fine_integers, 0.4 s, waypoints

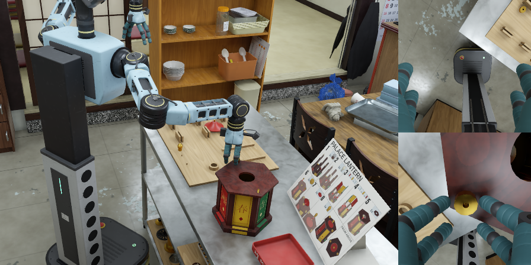R 156 -633 211, 0 0 -100, -93 -37 0, 31, tips 19 -23 131, 19 24 131, -19 23 131, -19 -23 131. L 441 92 442, 0 0 -100, 0 -100 0, 112, tips 19 66 131, 19 -66 131, -19 -66 131, -19 66 131. Base. Camera -1047 -1258 1126, 72 47 -52, 57 -82 5
15555,-63270,21089,26022,-17550,7,3097,1873,-2313,13111,1857,2404,13065,-1857,2285,13071,-1857,-2318,13136,44061,9203,44209,-31398,-6,34,11170,1857,6610,13104,1857,-6606,13105,-1857,-6607,13105,-1857,6614,13101,0,0,0

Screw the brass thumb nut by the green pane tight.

14361,-64757,21088,31359,-1576,7,3125,1873,-2319,13111,1857,2370,13057,-1857,2264,13053,-1857,-2258,13074,44057,9230,44195,-31407,-9,14,11170,1857,6610,13104,1857,-6606,13105,-1857,-6607,13105,-1857,6614,13101,-6,0,-1
